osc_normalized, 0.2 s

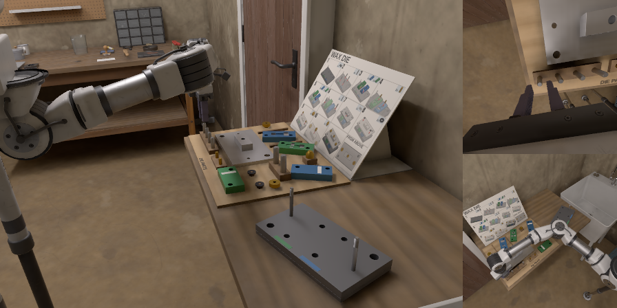R 710 353 83, 0 0 -100, -4 -100 0, 28. Base. Camera 387 -824 519, 30 85 -43, 93 -35 -5

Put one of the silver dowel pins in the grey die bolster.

[-0.002, 0.001, -0.097, 0.000, 0.000, 0.000, 0.50, 0.000, 0.000, 0.000]
